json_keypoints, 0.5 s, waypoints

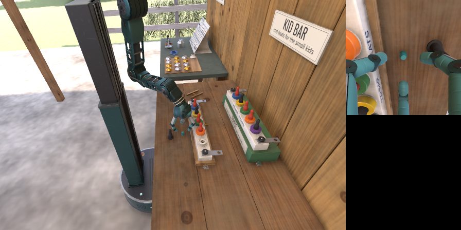R 255 -194 65, 0 0 -100, -82 58 0, 62, tips 0 -39 152, 34 20 152, -34 20 152. Base. Camera 155 -908 747, 5 77 -64, 99 -11 -5
{"arm": {"points": [254.9, -193.8, 184.6, 288.4, -217.2, 64.6, 221.5, -170.1, 64.6], "thumb": [0.0, -39.0, 152.2], "index": [33.8, 19.5, 152.0], "middle": [-34.2, 19.7, 152.1]}, "base": [0.0, 0.0, 0.000]}

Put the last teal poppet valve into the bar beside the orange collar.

{"arm": {"points": [254.7, -194.4, 143.5, 282.8, -213.5, 23.4, 226.4, -174.5, 23.6], "thumb": [0.0, -30.9, 152.1], "index": [27.2, 15.4, 151.9], "middle": [-27.4, 16.1, 152.1]}}
